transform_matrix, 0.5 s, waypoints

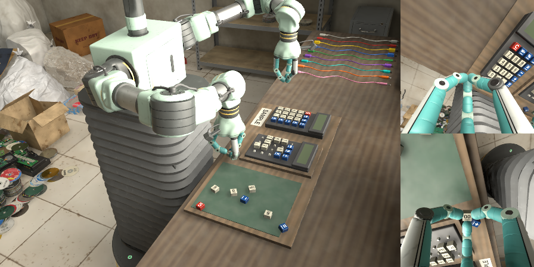R 377 -84 38, -1 0 -100, -69 73 0, 17, tips 0 -16 132, 14 8 132, -14 8 132. L 425 315 122, 0 0 -100, 88 -48 -1, 0, tips 0 9 147, 7 -2 147, -6 -3 147. Base. Camera 769 -892 744, -43 70 -57, 88 47 -8
right matrix: -0.727 -0.686 -0.006 0.377 -0.686 0.727 -0.002 -0.084 0.006 0.003 -1.000 0.038; gripper: 0.017; thumb: 0.000 -0.016 0.132; index: 0.014 0.008 0.132; middle: -0.014 0.008 0.132
left matrix: 0.477 0.879 -0.004 0.425 0.879 -0.477 0.004 0.315 0.002 -0.005 -1.000 0.122; gripper: 0.000; thumb: 0.000 0.009 0.147; index: 0.007 -0.002 0.147; middle: -0.006 -0.003 0.147
base: 0.000 0.000 0.000

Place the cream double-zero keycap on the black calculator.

right matrix: 0.092 -0.996 -0.006 0.408 -0.996 -0.092 -0.002 -0.035 0.001 0.006 -1.000 0.058; gripper: 0.002; thumb: 0.000 -0.014 0.131; index: 0.011 0.006 0.130; middle: -0.011 0.006 0.129
left matrix: 0.478 0.878 -0.006 0.425 0.878 -0.478 0.006 0.315 0.002 -0.008 -1.000 0.122; gripper: 0.001; thumb: 0.000 0.005 0.145; index: 0.002 0.000 0.144; middle: -0.002 -0.001 0.144
